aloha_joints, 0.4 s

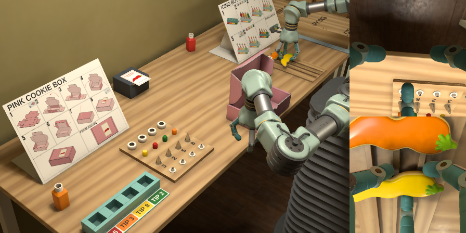R joints 103 47 -123 72 -98 84 -69, 569 -401 33, 0 0 -100, -43 -90 0, 43, tips 0 -28 146, 27 14 146, -27 15 146. L joints 92 91 -76 135 -123 126 127, 279 410 140, 0 0 -100, -59 81 0, 59, tips 0 38 139, 32 -19 139, -32 -19 139. Torso joints 306. Base. Camera -294 1496 1123, 52 -62 -59, -77 -64 1
[1.610, 1.585, -1.335, 2.359, -2.150, 2.200, 2.212, 0.42, 0.000, 0.038, 0.139, 0.032, -0.019, 0.139, -0.032, -0.019, 0.139, 1.794, 0.816, -2.144, 1.258, -1.708, 1.461, -1.201, 0.31, 0.000, -0.028, 0.146, 0.027, 0.014, 0.146, -0.027, 0.015, 0.146, 0.306, 0.000, 0.000, 0.000]

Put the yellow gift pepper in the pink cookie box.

[1.610, 1.585, -1.335, 2.359, -2.150, 2.200, 2.212, 0.42, 0.000, 0.037, 0.139, 0.032, -0.018, 0.139, -0.033, -0.019, 0.139, 1.902, 0.817, -2.158, 1.269, -1.710, 1.570, -1.250, 0.20, 0.000, -0.023, 0.144, 0.017, 0.011, 0.143, -0.017, 0.010, 0.143, 0.306, 0.000, 0.000, 0.000]
